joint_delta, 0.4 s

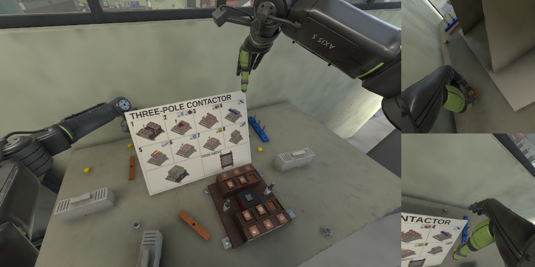R joints 108 23 -79 80 -108 90 -125, 580 -80 325, 0 0 -100, 100 0 0, 96, tips 15 -12 123, 21 106 124, 4 106 125, -13 107 122, -28 104 102. L joints 74 46 -81 66 111 -59 -58, 577 254 20, 1 1 -100, -39 92 0, 5, tips 15 -31 125, 16 -59 126, 7 -43 68, -10 -40 60, -21 -40 55. Torso joints 412. Base. Camera 106 9 535, 71 7 -70, 9 -100 0

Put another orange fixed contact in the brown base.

L504515503520498495508495t502487497i502513496m500500496r500499497l500499498 B500500500
